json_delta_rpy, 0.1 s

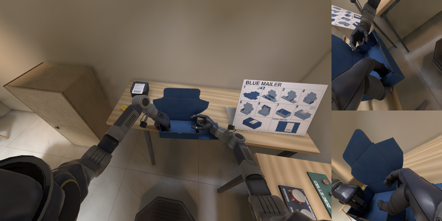R 556 -78 70, -10 98 -18, 99 12 10, 45, tips 17 18 124, 23 78 125, 7 78 126, -10 41 65, -21 39 59. L 508 103 30, 3 10 -99, -10 99 10, 17, tips 15 -30 124, 24 -62 125, 7 -62 125, -10 -41 54, -22 -39 57. Base. Camera 105 9 666, 65 11 -75, 16 -99 0

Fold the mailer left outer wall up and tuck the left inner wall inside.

{"right": {"position": {"x": 0.9, "y": 0.2, "z": 4.1}, "grip": 0.48}, "left": {"position": {"x": -0.1, "y": 0.3, "z": 3.5}, "grip": 0.20, "ring": {"ring_x": 0.0, "ring_y": 0.3, "ring_z": 1.5}}}
